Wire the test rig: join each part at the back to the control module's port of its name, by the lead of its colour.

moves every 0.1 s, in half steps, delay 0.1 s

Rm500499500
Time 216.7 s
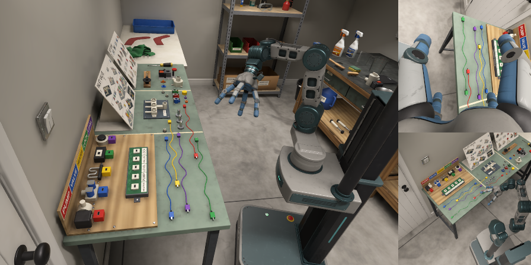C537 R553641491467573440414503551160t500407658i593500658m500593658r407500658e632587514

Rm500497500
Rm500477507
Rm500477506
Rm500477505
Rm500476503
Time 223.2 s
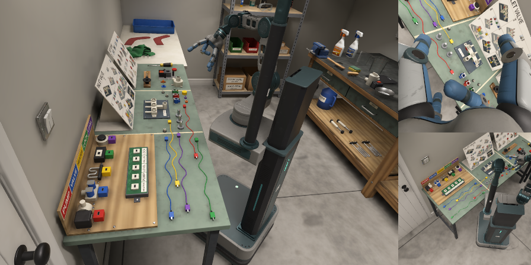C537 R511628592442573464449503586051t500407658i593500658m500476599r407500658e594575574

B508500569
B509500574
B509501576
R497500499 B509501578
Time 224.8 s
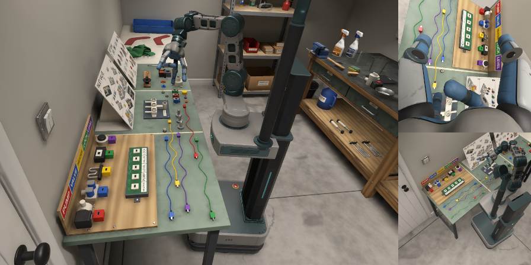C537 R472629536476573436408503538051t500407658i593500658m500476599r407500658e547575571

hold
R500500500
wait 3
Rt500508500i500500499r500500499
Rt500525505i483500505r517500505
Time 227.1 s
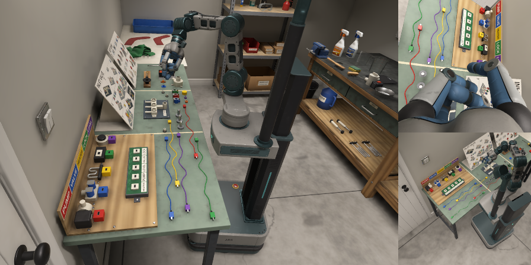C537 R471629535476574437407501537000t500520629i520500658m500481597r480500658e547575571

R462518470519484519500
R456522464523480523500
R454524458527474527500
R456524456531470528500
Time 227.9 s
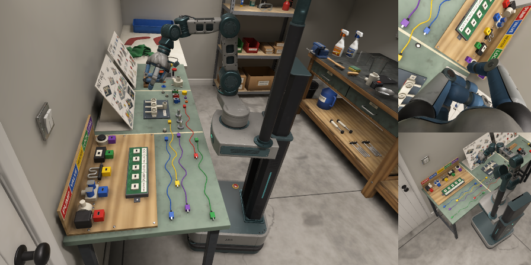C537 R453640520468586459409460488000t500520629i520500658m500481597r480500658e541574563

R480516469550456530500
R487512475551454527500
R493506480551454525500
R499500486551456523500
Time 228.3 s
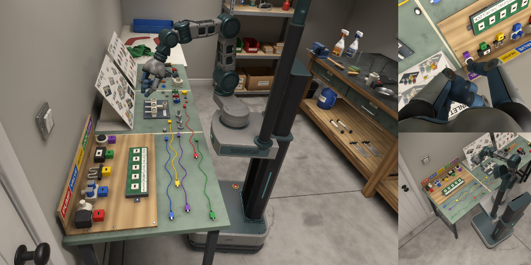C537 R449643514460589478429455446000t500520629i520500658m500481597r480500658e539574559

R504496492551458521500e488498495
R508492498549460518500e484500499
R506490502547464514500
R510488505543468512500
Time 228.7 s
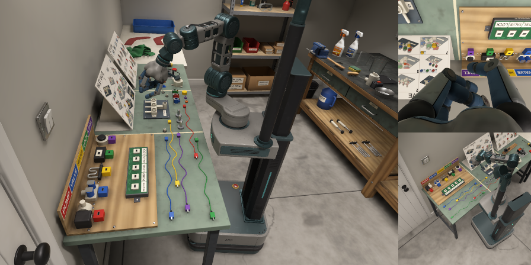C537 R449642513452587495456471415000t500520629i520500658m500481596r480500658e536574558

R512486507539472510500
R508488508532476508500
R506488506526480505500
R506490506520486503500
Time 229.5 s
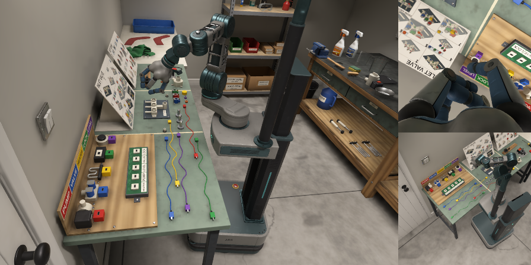C537 R452638516444582510482500402000t500520629i520500658m500481596r480500658e533574558

hold
E507503
E527510
E552520
E566525
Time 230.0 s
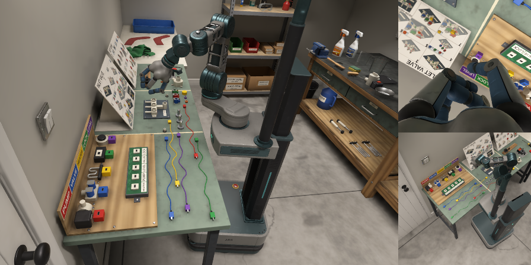C537 R452638516444582510482500402000t500520629i520500658m500481596r480500658e533574558

E558523
hold
hold
hold
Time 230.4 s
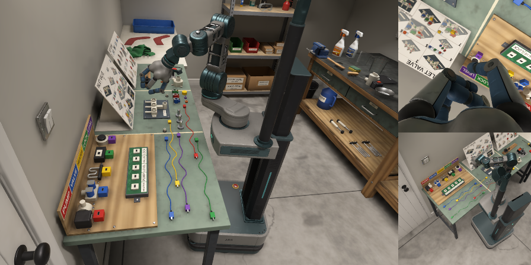C537 R452638516444582510482500402000t500520629i520500658m500481596r480500658e533574558

hold
hold
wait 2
R504506493494508500500
R510512486484516500500
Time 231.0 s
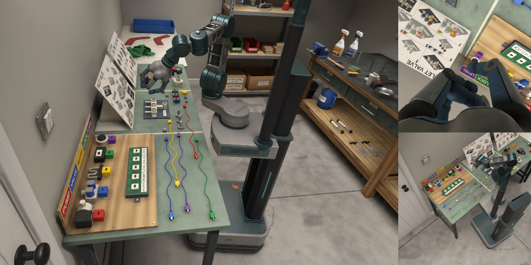C537 R452638516444582510482500402000t500520629i520500658m500481596r480500658e533574558

R518524471468526498500
R524534463453538498500
R529544452442550494500
R535550443435558490500
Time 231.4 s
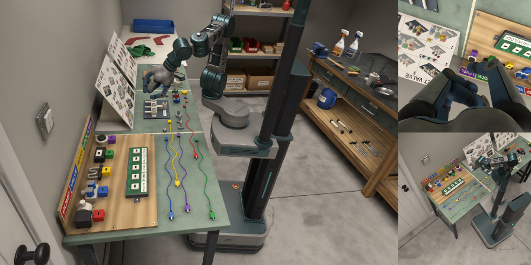C537 R455643510445584503464479409000t500520629i520500658m500481596r480500658e534574559

R536552439432562483500
R538554439431562478500
R536554439435562473500
R536554439438564468500
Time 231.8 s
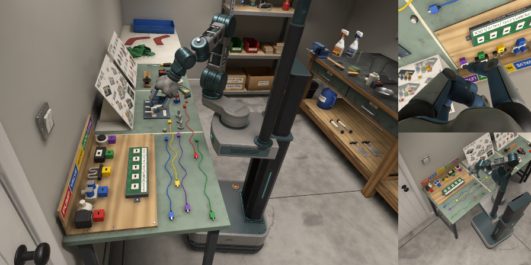C537 R462654498451586485428451451000t500520629i520500658m500481596r480500658e535574560

R536552439440564460500
R536552439443562457500
R536552441448562452500
R536554439452562447500
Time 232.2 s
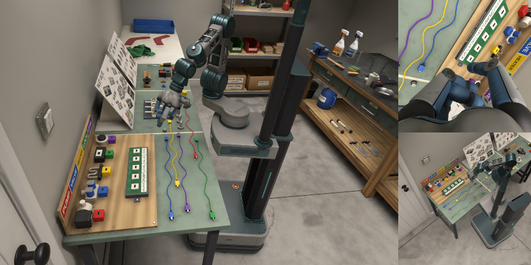C537 R470665484464588468407465510000t500520629i520500658m500481596r480500658e533573555

R535552437455560443500
R535550437459560440500
R535548437465560435500
R535548437470558432500
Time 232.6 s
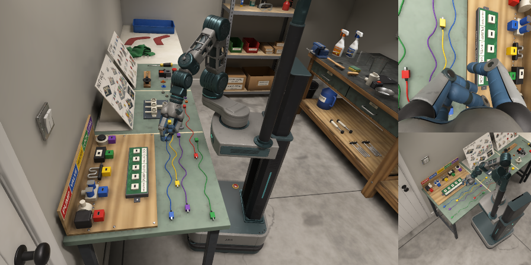C537 R479676471481586453417512555000t500520629i520500658m500481596r480500658e525574546

R535550437474556432500e436528443
R534550440480552433500e432536442
R527546451486542441500e439536449
R520540462489532454500e446528453
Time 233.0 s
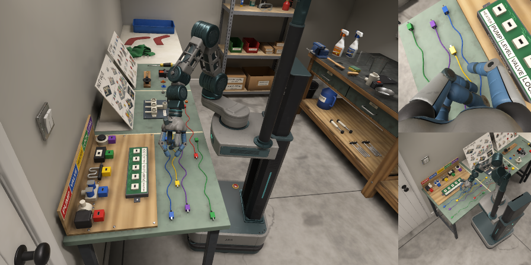C537 R487686458501581442462554575000t500520629i520500658m500481596r480500658e512579533

R512530476493520471500
R505520487497510487500
R503510497
R500504500498500500500
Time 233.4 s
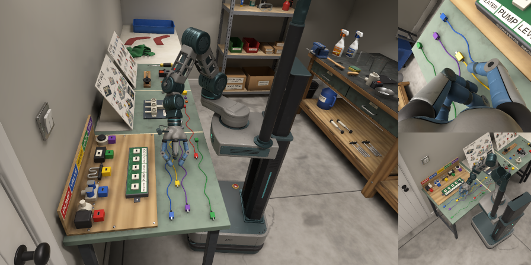C537 R490693452509577437489564576000t500520629i520500658m500481596r480500658e503584526

hold
hold
hold
R502504492
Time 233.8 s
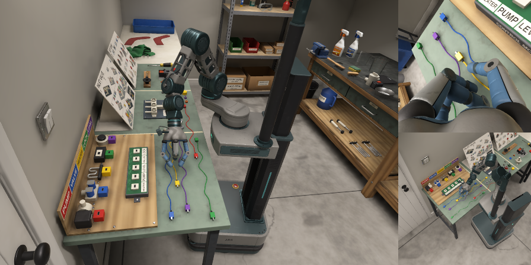C537 R490693452510577436489564576000t500520629i520500658m500481596r480500658e503584526

R504512483
R505522470502498500500
R505528462
R505532462502500500500
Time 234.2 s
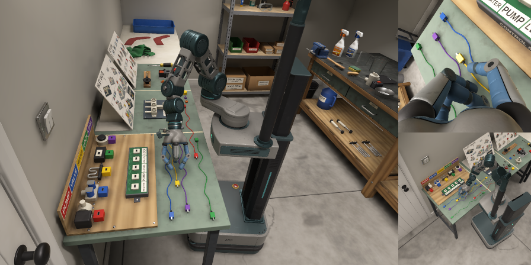C537 R491696447510577437488564576000t500520629i520500658m500481596r480500658e501587520

R506532467502500500500
R503526478
R503520488
R501512494
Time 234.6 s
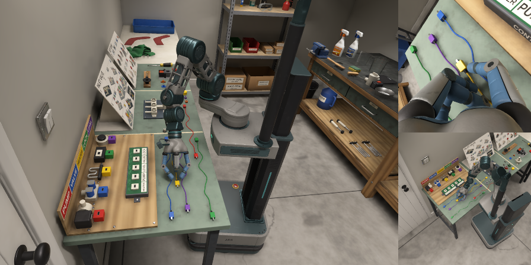C537 R492703441510578438488563577000t500521629i520500658m500481596r480500658e499590513

R501508496
hold
hold
Ri490500500r509500500
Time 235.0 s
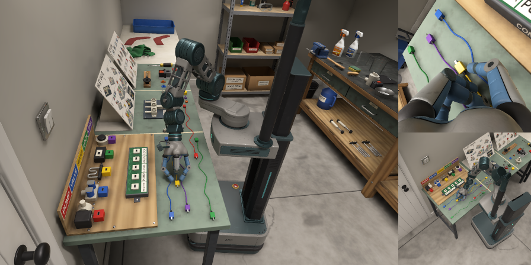C537 R492704441510578438488563577000t500521629i520500657m500481596r480500658e498591512

Ri489500499r511500499
Ri488500498r512500498
Ri492500497r514500495
Ri495500498r509500496
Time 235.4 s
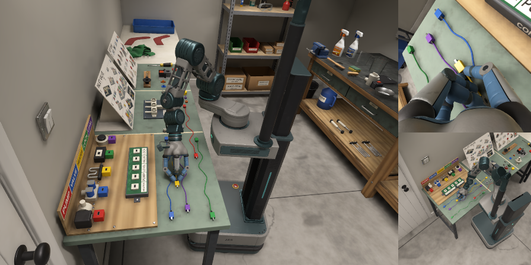C537 R492704441510578438488563577000t500521629i510500657m500481596r490500657e498591512

Ri493500497r511500495
Ri489500494r513500493
Ri485500492r514500491
Ri481500488r515500490
hold
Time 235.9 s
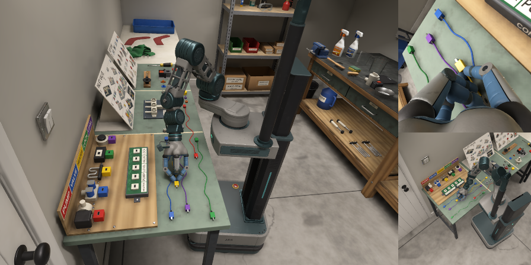C537 R492704441510578438488563577000t500521629i510500657m500481596r492500657e498591512

Ri480500488
hold
hold
R500492500
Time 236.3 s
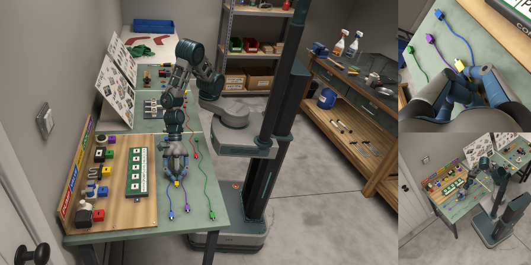C537 R492704441510578438488563577000t500521629i509500657m500481596r491500657e498591512

R500482500
R500472500
R500468500
R500478500
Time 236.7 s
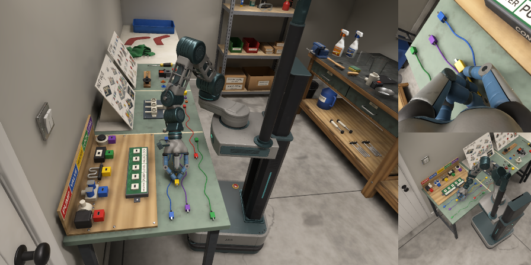C537 R492701441510578438488563577000t500521629i509500657m500481596r491500657e500589513

hold
R500498500
hold
hold
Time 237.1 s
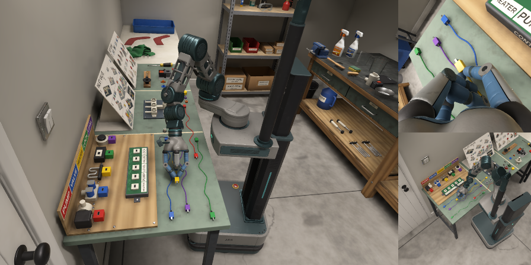C537 R492698441510578438488563577000t500521629i509500657m500481596r491500657e501587515

hold
Ri489500492r511500492
hold
hold
hold
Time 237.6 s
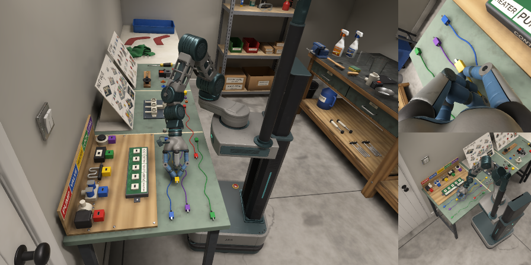C537 R492698441510578438488563577000t500521629i509500656m500481596r491500656e501587515

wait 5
R500490498500496502500
R501478494499492506500
R501454488496480516500
R503432480493468527500
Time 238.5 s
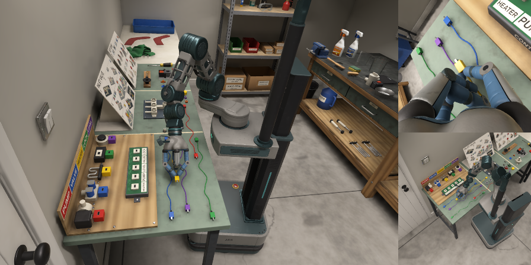C537 R492695440510578438482563576000t500521629i510500656m500481596r491500656e503585517

R505410472490452539500
R507398465488442548500
R506390460486438554500
R506388458486436556500
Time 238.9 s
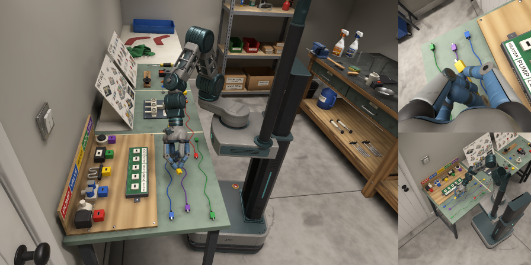C537 R493678435510576436446558561000t500521629i510500656m500481596r491500656e509580523

R506388458485436558500
R504390460485436558500
R504392460485436558500
R501400463485438558500
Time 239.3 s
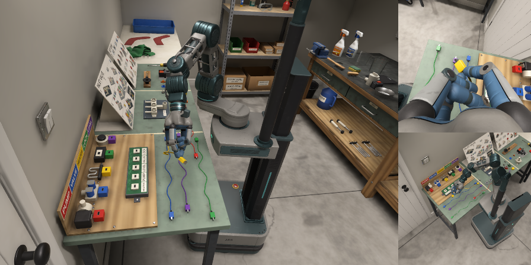C537 R494655426509573432407531520000t500521629i509500656m500481596r491500656e514576528

R485428469485440560500
R466464479484440562500
R438514491486440563500
R417554502486440563500
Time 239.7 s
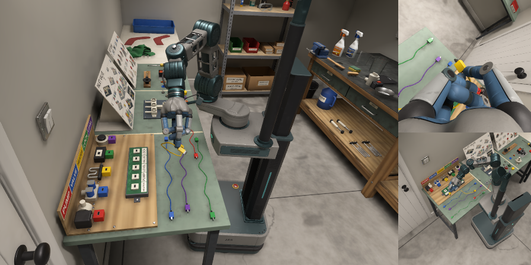C537 R490639419509569428406481470000t500521629i509500656m500481596r491500656e512576526

R402582510486440563500e438538474
R397592515484442564500e426554475
R399598518483444566500
R403598515485444566500
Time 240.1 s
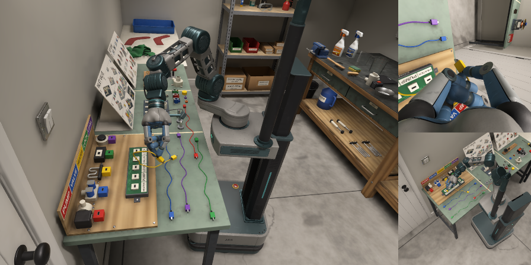C537 R469656421510566425444441441000t500521629i509500656m500481596r491500656e497586521

R418598512486448563500
R435594510487454559500
R457578508490464547500
R474560504494476533500
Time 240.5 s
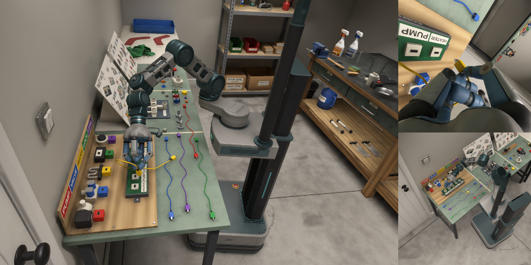C537 R454674423510563423492423437000t500521629i509500656m500481596r491500656e486597518

R489538501498488518500
R496520501498496508500
hold
hold
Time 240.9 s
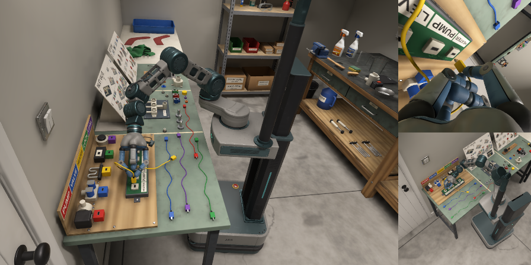C537 R451683424509562422512421439000t500521629i509500656m500481596r491500656e481603516

hold
R500504500
R500508500498498500500
R502512500494496499500
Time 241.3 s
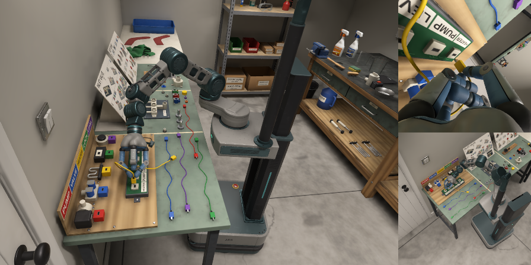C537 R451684424509561422512421440000t500521629i509500656m500481596r491500656e481603516

R501514502494496499500
R501516502494498499500
R500516500
R500514498
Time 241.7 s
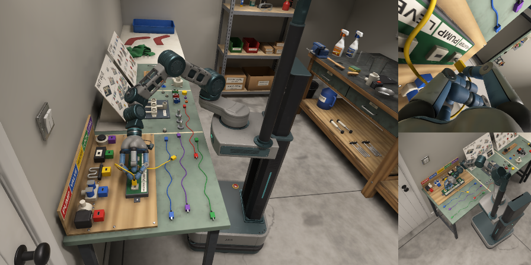C537 R451687424511558419512418443000t500521629i509500656m500481596r491500656e479607516

R500516498
R499520498
R499522498
R499526496
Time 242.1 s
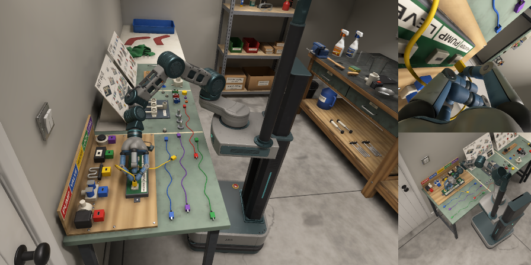C537 R452688423511557419512418444000t500521629i510500655m500481596r491500655e478608516

R499530496
R497530495
R499524496
R500524494
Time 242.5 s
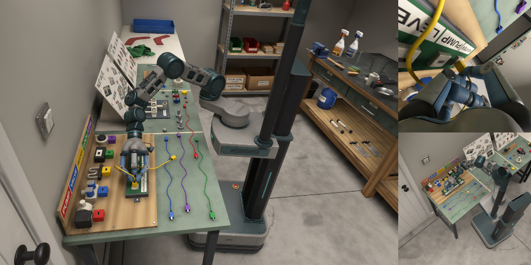C537 R451689424511557418512418444000t500521629i510500655m500481596r491500655e477609515

R500522494504500499500
R499516498
R498508500
R500506502
hold
